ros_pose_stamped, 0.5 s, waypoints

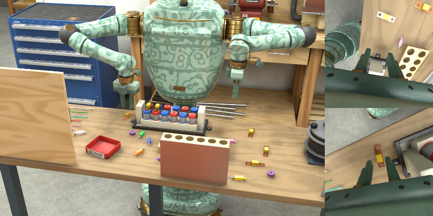R 321 -210 56, 0 0 -100, 18 98 0, 30. L 348 269 177, 0 0 -100, 100 0 0, 38. Base. Camera 1828 294 917, -85 -19 -49, -21 98 -1
right_pose: {position: {x: 0.3210, y: -0.2104, z: 0.0556}, orientation: {x: -0.090, y: -0.996, z: 0.001, w: 0.002}}
right_gripper: {position: 0.0300}
left_pose: {position: {x: 0.3478, y: 0.2694, z: 0.1766}, orientation: {x: -0.708, y: -0.706, z: 0.002, w: 0.002}}
left_gripper: {position: 0.0382}
base: {forward: 0.0000, left: 0.0000, turn_left: 0.000}

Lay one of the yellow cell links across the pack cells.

right_pose: {position: {x: 0.3271, y: -0.2112, z: 0.0353}, orientation: {x: -0.099, y: -0.995, z: 0.002, w: 0.001}}
left_pose: {position: {x: 0.3478, y: 0.2696, z: 0.1765}, orientation: {x: -0.708, y: -0.706, z: 0.001, w: 0.002}}
